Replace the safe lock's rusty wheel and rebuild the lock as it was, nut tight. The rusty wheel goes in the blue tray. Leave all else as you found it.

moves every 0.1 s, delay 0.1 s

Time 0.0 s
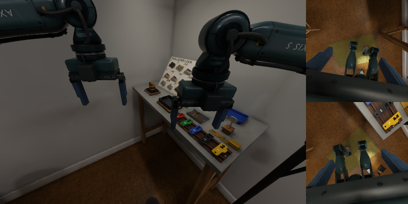C532 R526557305500600499600500501110e599513288 L460545319501600500600499500110e396503282 E500532

hold
B502501498
B506504491
B512508483
B518513474
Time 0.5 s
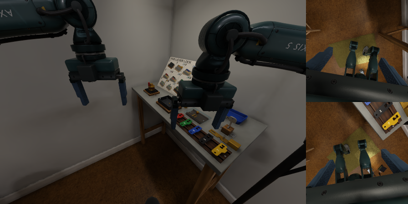C531 R526557305500600500600500501110e599513289 L460545319501600500600499500110e396503281 E500532

B525517466
B531520458
B536523450
B540525444
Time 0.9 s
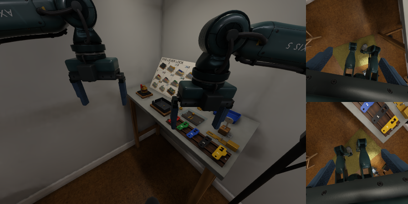C531 R526557305500600500600500501110e599513288 L460545319501600500600499500110e396503278 E500532

B544528438
B548530434
B551532430
B554533427
